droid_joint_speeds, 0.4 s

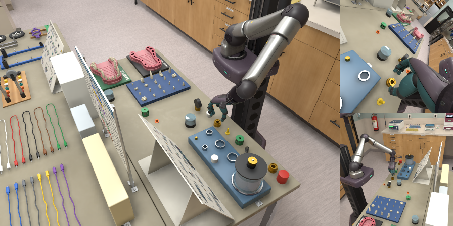R joints -103 57 -55 100 15 65 115, 312 309 80, 0 0 -100, 35 -94 0, 45, tips 15 17 124, 23 77 125, 6 77 126, -10 40 66, -21 39 60. Torso joints 678. Base. Camera 792 1080 923, -23 -70 -67, -94 35 -5

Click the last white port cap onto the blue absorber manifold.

[0.16, -0.02, -0.04, 0.31, 0.21, 0.00, 0.22, 0.53, 0.000, 0.000, 0.000, 0.000, 0.000, 0.000, 0.000, 0.000, 0.000, 0.000, 0.000, 0.000, 0.000, 0.000, 0.000, 0.000, 0.000, 0.000, 0.000]
